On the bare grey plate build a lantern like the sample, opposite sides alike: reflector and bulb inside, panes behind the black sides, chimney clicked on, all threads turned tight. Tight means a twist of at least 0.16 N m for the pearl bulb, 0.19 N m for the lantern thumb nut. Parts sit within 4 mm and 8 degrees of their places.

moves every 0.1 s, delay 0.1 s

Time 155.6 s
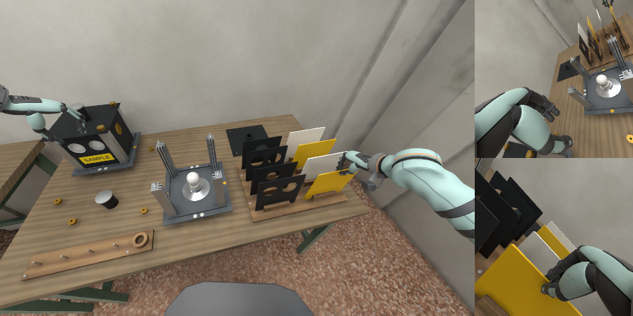C548 R585612337496598517478483596000t513533605i518544606m503545606e626585243 L397569333500600500440500420034t513484604i518437606m503438605e369526244 E502542

R500491499t507538471
R500479499t507539472i498472482m503484491
R500467499t507538473
R500457499
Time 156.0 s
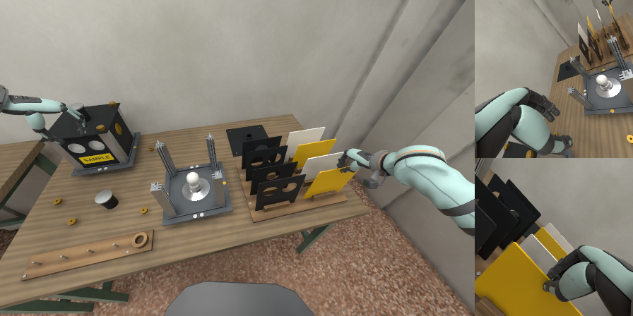C548 R585609337496598517478483596000t513536603i517544605m503544605e627583244 L397569333500600500440500420034t513484604i518437606m503438605e369526243 E502542

R501451499
R500450499e505471511
R500451499e503472511
R501451499e503471509
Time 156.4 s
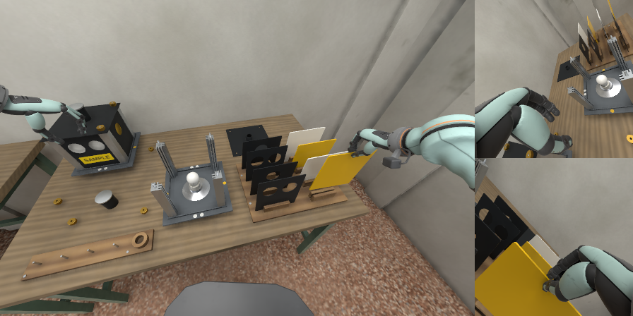C548 R585589337496598517478482596000t513535603i517544605m503544605e630570248 L397569333500600500440500420034t513484604i518437606m503438605e369526244 E502542

R501452499e501471510
R500455498
R500464499
R500475499
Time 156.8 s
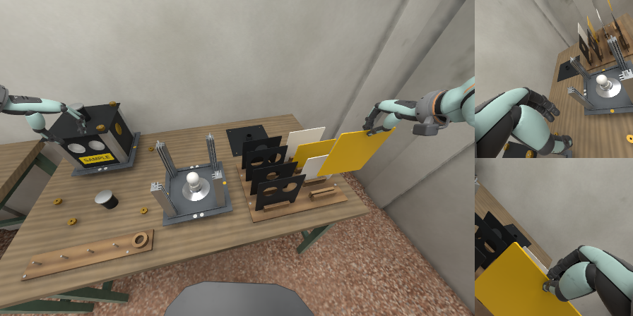C548 R585569337496598517478483596000t513535603i517544605m503544605e631557251 L397569333500600500440500420034t513484604i518437606m503438605e369526243 E502542

R500486499
R501494499
hold
hold
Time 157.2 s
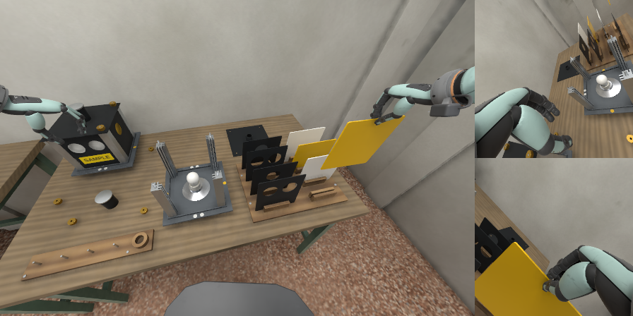C548 R585562337496598517478483596000t513535603i517544605m503544605e631553252 L397569333500600500440500420034t513484604i518437606m503438605e369526243 E502542

R494497499500497500500
R485496500500494500500
R474494502500489500500
R464492503500484500500
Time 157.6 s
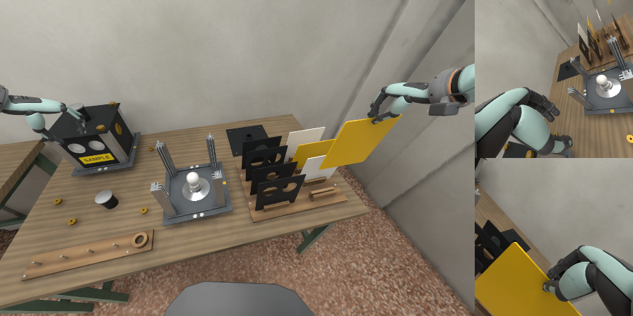C548 R582562338496599517474483595000t513535603i517544605m503544605e630554255 L397569333500600500440500420034t513484604i518437606m503438605e369526244 E502542

R456490504500481500500e484510535
R451489504501479500500
R450489504501477500500
R450489504500477500500
